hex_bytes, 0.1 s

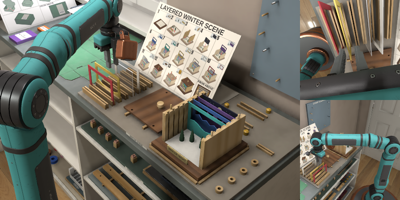R -142 713 1227, 1 100 -1, 76 0 65, 22. Base. Camera 875, 0 58 81, 100 1 0

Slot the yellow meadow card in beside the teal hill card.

8957DE82A800800800CD3800800800
